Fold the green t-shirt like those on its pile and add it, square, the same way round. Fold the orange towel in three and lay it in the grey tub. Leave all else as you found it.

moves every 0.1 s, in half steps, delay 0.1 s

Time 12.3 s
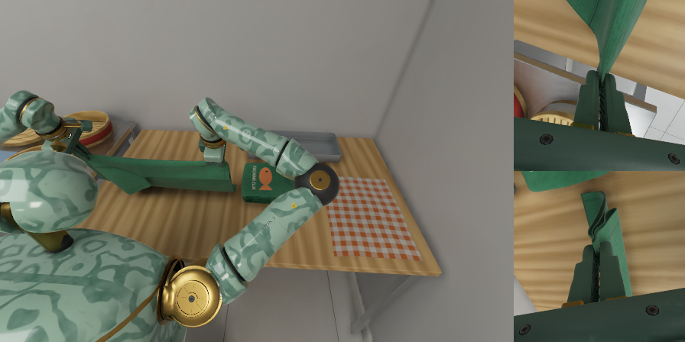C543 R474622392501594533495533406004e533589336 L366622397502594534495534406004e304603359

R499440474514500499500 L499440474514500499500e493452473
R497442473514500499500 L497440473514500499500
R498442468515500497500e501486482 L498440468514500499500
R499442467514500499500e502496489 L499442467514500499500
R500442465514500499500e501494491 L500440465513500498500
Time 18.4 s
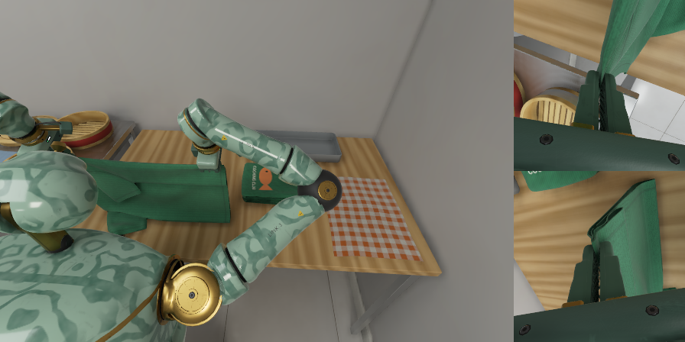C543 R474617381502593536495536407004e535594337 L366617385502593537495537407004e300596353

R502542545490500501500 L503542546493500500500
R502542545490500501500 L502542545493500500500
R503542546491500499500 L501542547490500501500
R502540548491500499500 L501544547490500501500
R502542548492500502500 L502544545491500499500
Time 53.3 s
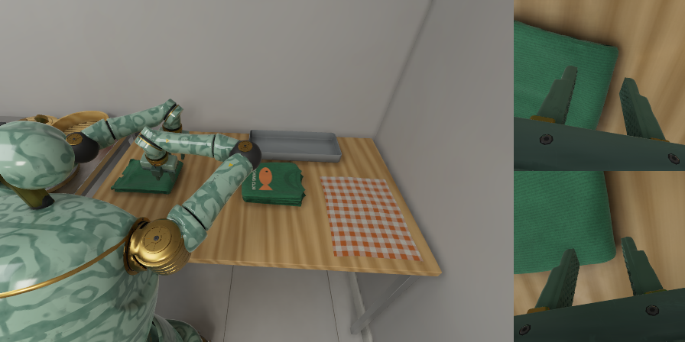C543 R417659410489597523599512496044e494608382 L419659441487599506599513495044e371608391

R498512499 L498512499
R497528498 L498526499
R494540499499498502500 L498540499
R494544499 L497546498
R497542498 L497544498
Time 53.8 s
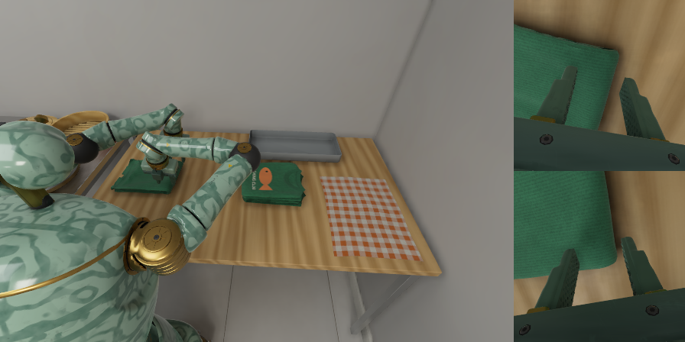C543 R416665410489597522599512496044e494611383 L419665441487599506599513495044e370610392

R498536499 L498536499
R500526500 L500524500
R501516498 L498516499
hold
L500504500
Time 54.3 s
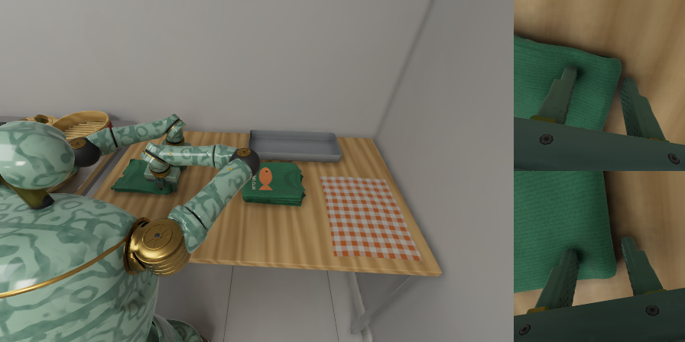C543 R416673409488597522599513496044e493616384 L419673441487599506599514495044e368615394

hold
hold
hold
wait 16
R497504501500500500493 L496504500500500500493
R494504499500500500487 L494502499500500500487
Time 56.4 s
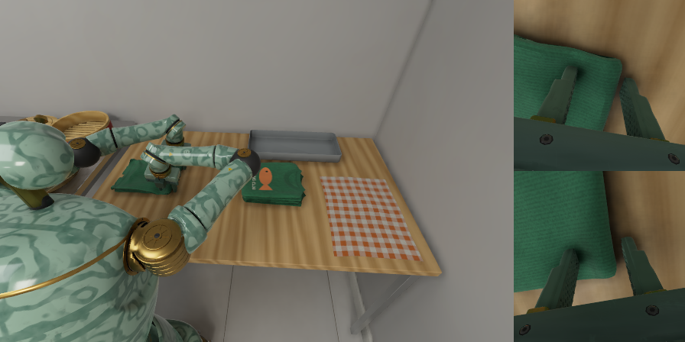C543 R416673409488597522599513496044e494616384 L419673441487599506599514495044e368615394

R494504499 L493502500
R494504499499500497490 L493502500498502499481
R493504500 L491502499
R493506500498500499495 L493504500500500500490
R494504499 L495504501
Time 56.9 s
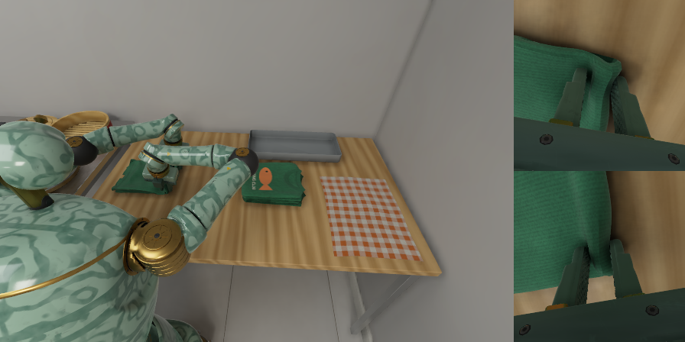C543 R414673410488597523599513496022e492616385 L417673441487599506599514495026e365614395

R494504499499500497491 L493504500500500500490
R493504500499500497491 L493504500498500499490
R493506500500500500494 L493506500498500499493
R493506500500500500494 L493506500500500500493
R494506499 L493506500500500500495
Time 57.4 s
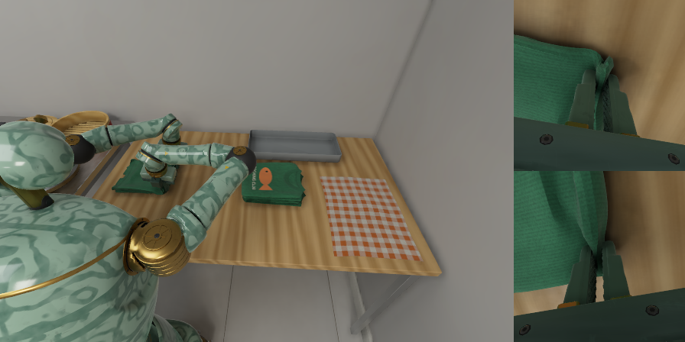C543 R412673410488597523599513496008e490615386 L415673441487599506599514495010e363613396

hold
R498506499
hold
hold
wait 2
R498496499498500496500 L497498501499500497500
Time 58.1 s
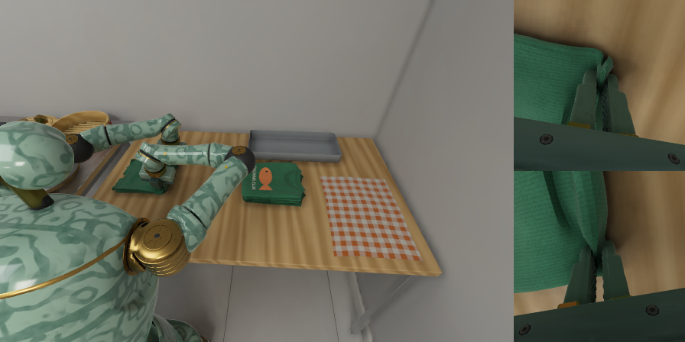C543 R412673410488597523599513496008e490615386 L415673441487599506599514495008e362613397

R497486498499500495500 L495488501500500496500
R494474499500500493500 L493474500500500493500
R492458498499502490500 L496458500499500490500
R492448498498502487500 L493448500500500488500
R491442499497502485500 L491442499499502486500
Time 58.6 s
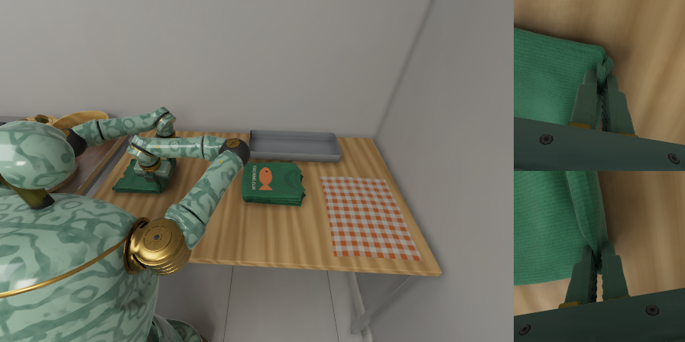C543 R410666410495597522600506495007e486610388 L413666441493600505600507495008e357609398

R489440498498502483500 L492440498499502486500
R489440498500502484500 L491440499499500486500
R489440498500502484500 L491438499498500483500
R489440498499502486500 L489438498500500484500
R489440498499502486500 L489440498499500486500
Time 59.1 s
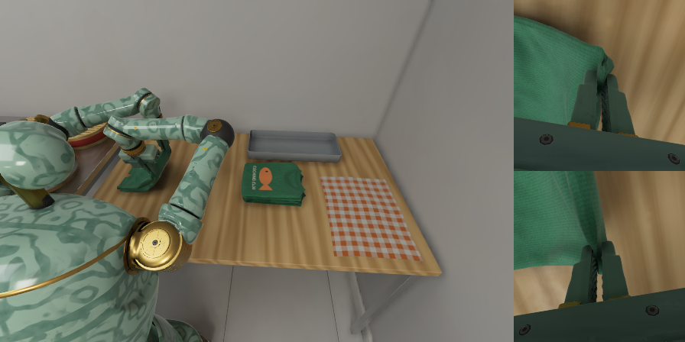C543 R408649410510597521599491493007e475594388 L411648441508600505600492494007e346601399

R492440498500502484500 L491440499499500486500
R494440499500502484500 L494440499498500483500
R495440497497502485500e463458483 L498440499498500483500
R501440498499502486500 L503440499499500486500
R508442498499502486500 L508442498499500486500
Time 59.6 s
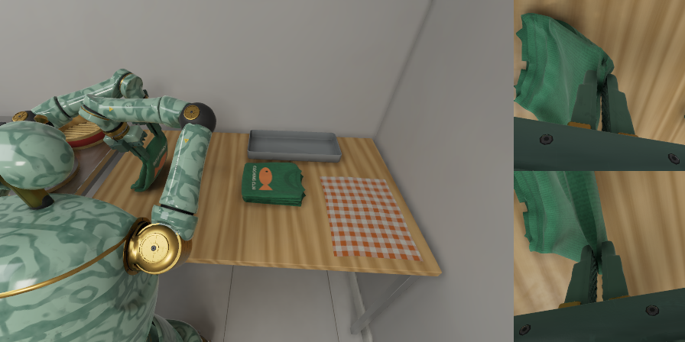C543 R406632410525595520597477492007e464580384 L409632441523597504597478494007e339595399

R514440496500502484500 L514440499499500486500
R518442497500502484500 L520440498500500484500
R525442496499502486500 L525442496500500484500
R528442496499502486500 L529444498499500486500
R528448496499502486500 L531448499501500487500
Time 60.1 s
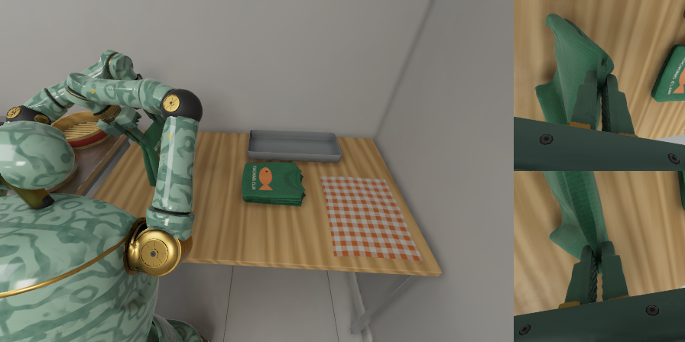C543 R411616409538591519593463491007e459567374 L414616441536593503593464494007e341590397

R526456495500502488500 L530454497500500488500
R523466497501500491500 L523466497501502491500
R518476497500500493500 L517478498501500494500
R508488498 L509488501
L502494501501500498500
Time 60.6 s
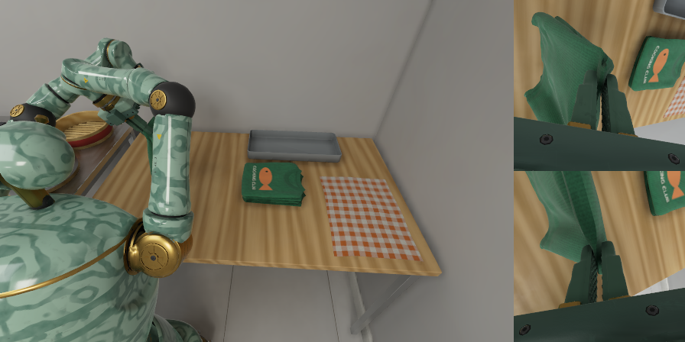C543 R417606409546587518589456490007e457560366 L421606440544590503590456494007e348587393

hold
hold
hold
hold
hold
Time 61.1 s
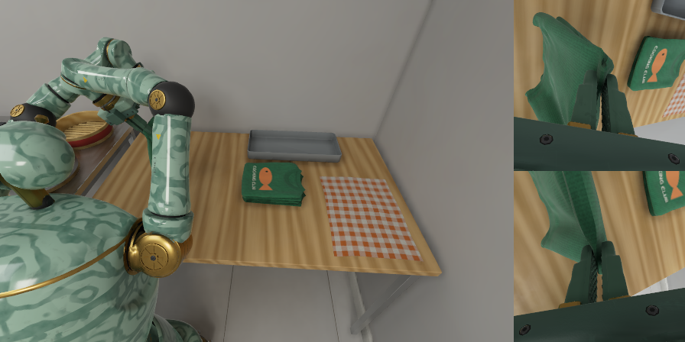C543 R417606409546587518589455490007e457559366 L421606441544590503590456494007e349586393

hold
hold
hold
hold
hold
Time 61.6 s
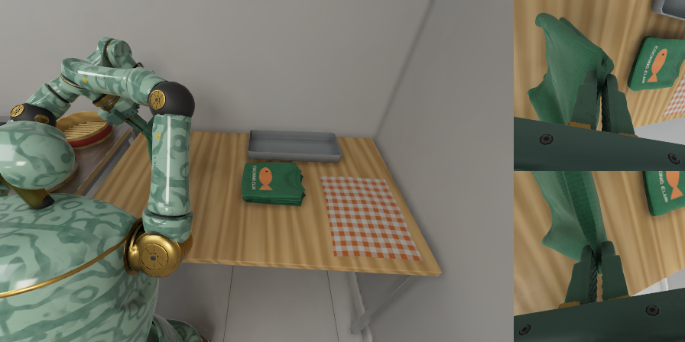C543 R417607409546587518589455490007e457559366 L421606441544590503590456494007e349586393

hold
hold
hold
hold
hold
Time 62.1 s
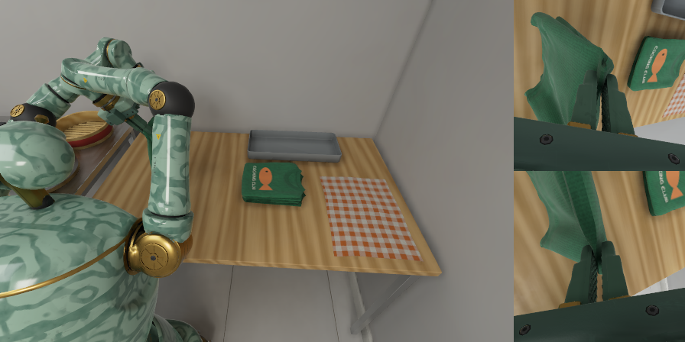C543 R417607409546587518589455490007e457559366 L421606441544590503590456494007e349586393

hold
hold
hold
hold
hold
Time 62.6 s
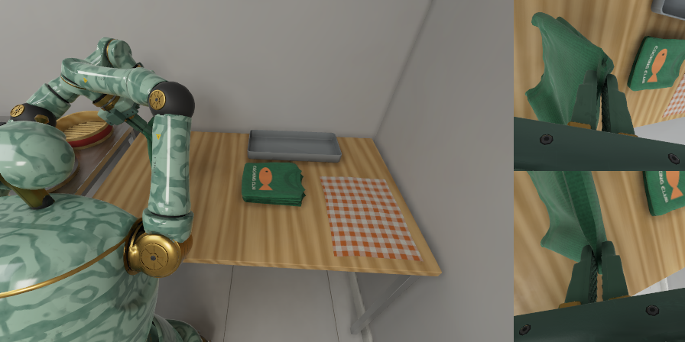C543 R417607409546587518589455490007e457559366 L421606441544590503590456494007e349586393

hold
hold
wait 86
B500497500
B500491500
B500483500
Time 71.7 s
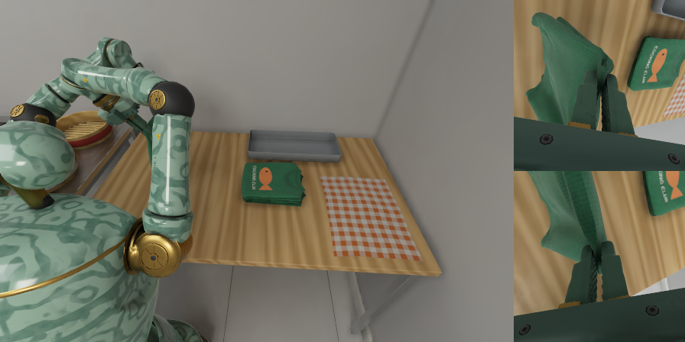C543 R417607409546587518589455490007e457559366 L421606441544590503590456494007e349586393

B500475500
L504500498 B500468500
B500463500
B500457499
B500452499
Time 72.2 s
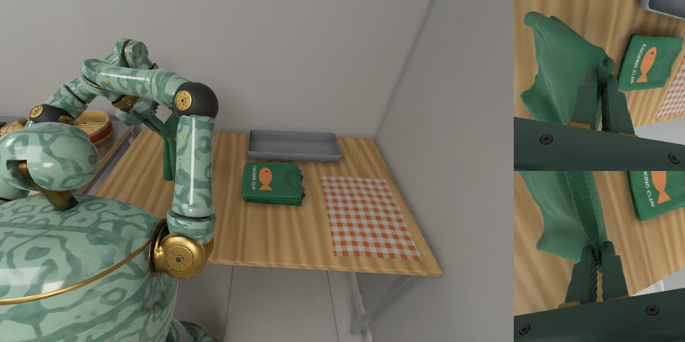C543 R432607408546587518589455490007e472559365 L436606440544590503590456494007e364586392

B500446500
B500443500
B500439500
B500436500
B499435499
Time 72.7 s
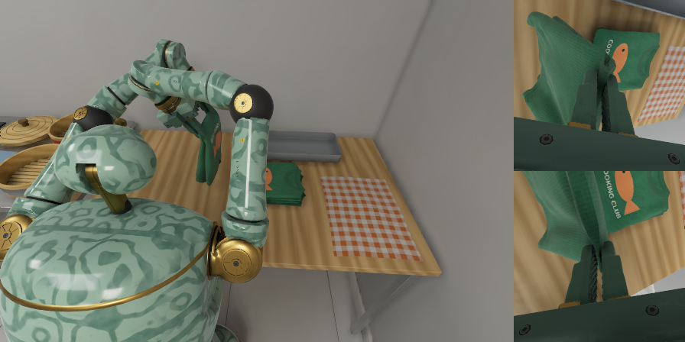C543 R463607406546587518589455490007e502559363 L466606438544590503590456494007e394586391

B499435499
B500433500
B500435500
B500436499
B500439499
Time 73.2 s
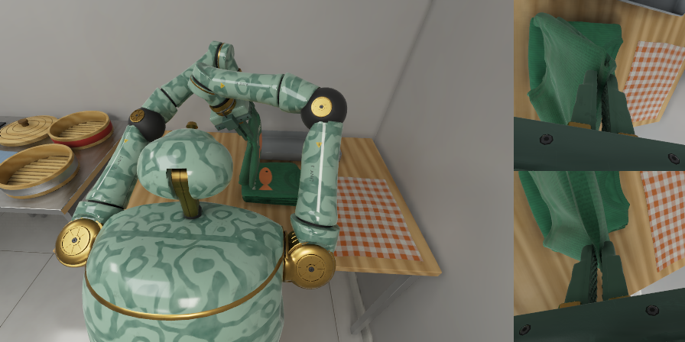C543 R500607404546587518589455490007e539559361 L504606435544590503590456494007e431586388

B500442500
B500446500
B500449500
B500455500
B500462499
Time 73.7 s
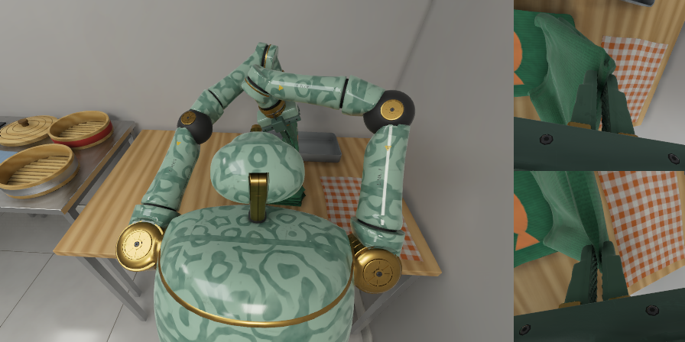C543 R532607402546587518589455490007e571559359 L536606433544590503590456493007e463586386

B500467499
B500474500
B500481500
B500488500
hold
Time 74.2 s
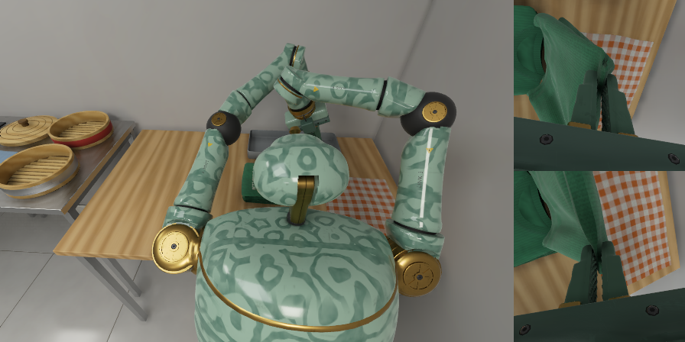C543 R549607401546587518589455490007e588559357 L553606432544590502590456493007e480586385

hold
hold
hold
hold
hold
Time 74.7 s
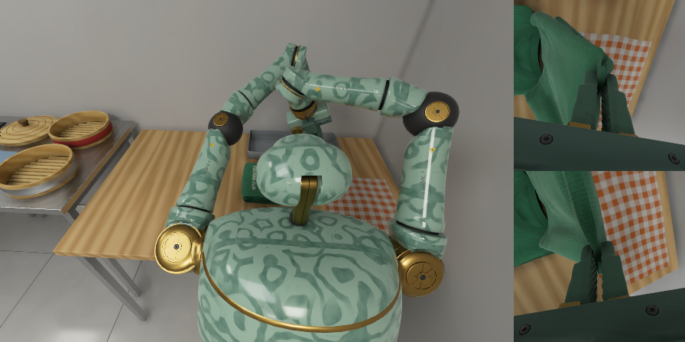C543 R550607401546587518589455490007e589559357 L553606432544590503590456493007e481586385

hold
hold
hold
hold
hold
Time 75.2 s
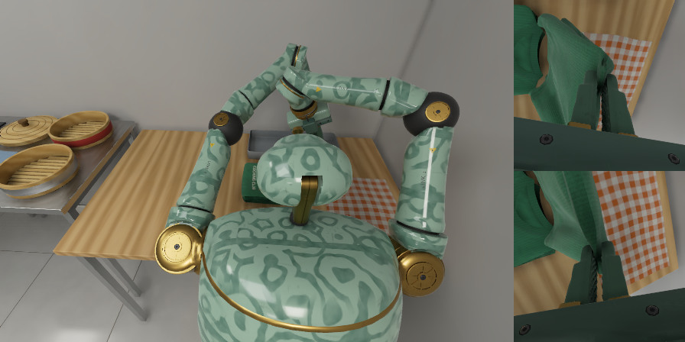C543 R550607401546587518589455490007e589559357 L554606432544590502590456493007e481586385

hold
hold
hold
hold
hold
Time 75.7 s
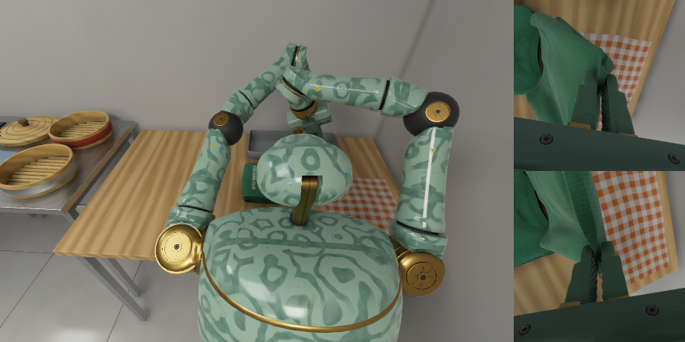C543 R550607401546587518589455490007e589559357 L554606432544590502590456493007e481586385

hold
hold
hold
hold
hold
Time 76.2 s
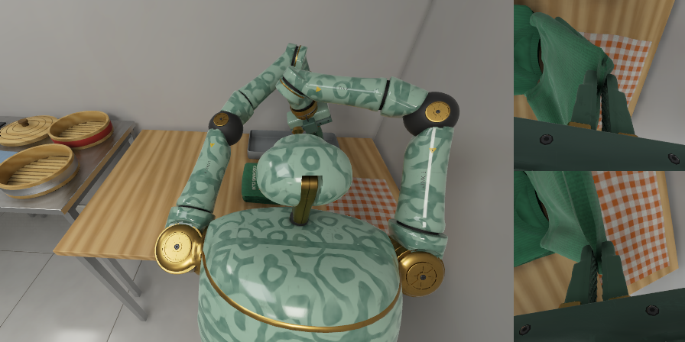C543 R550607401546587518589455490007e589559357 L554606432544590502590456493007e481586385

R508504498 L506504497
R515512497 L514512496499500497500
R523518497499500497500 L520520498500500496500
R521524496499500495500 L517528498500500493500
R514530496499500495500 L508532498500500493500
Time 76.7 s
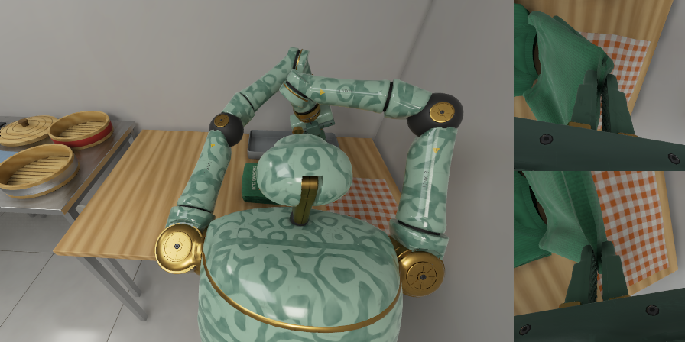C543 R553609400547587518588455490007e592560358 L556609432545589502589455493007e481588386

R505534499 L498536499
R489532498 L484530500
R473524498 L468520500
R461514500 L456510500499500502500
R453506501501498503500 L452504500498498503500
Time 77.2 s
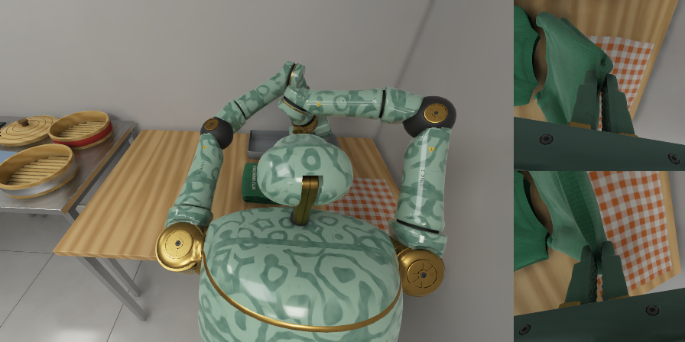C543 R552618400549586517587452490007e592564362 L554618432548588502588452493007e472595391

R453502501500498504500 L453502501500498504500
R454502499500500504500 L453502501
R452506500500500504500 L453504501500500504500
R453508501500498504500 L453508501500500504500
R455508502500498504500 L453508501500500504500
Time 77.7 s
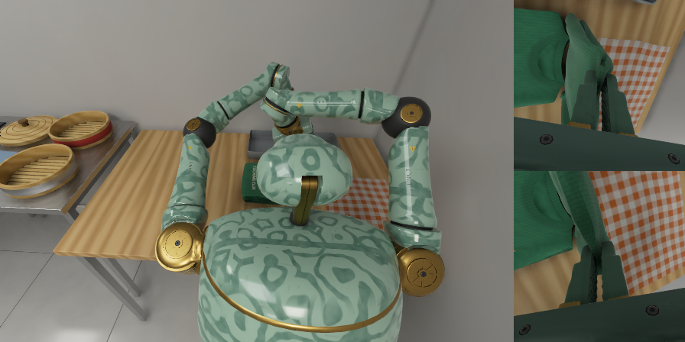C543 R539620401546587517589455491007e581566365 L541619432545589503589455495007e461595391

R455510502500500504500e467518513 L453510501500500504500
R456512500500500504500 L456512500500500504500
R456514500500498504500 L458514501500500504500
R459514499501498505500 L459514499500500504500
R459518499 L459518499500498504500
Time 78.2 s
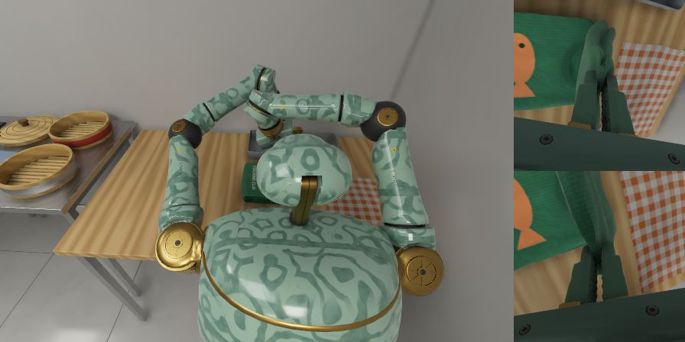C543 R526623401542589517591459492007e572570368 L528623433541591503591459495007e450596391

R458520501500498504500 L461522500500498504500
R458524501500498504500 L461524500500500504500
R461526500501500505500 L461524500499500506500
R463526499500500507500 L461526500500500507500
R466528499500498507500 L463528499501500505500
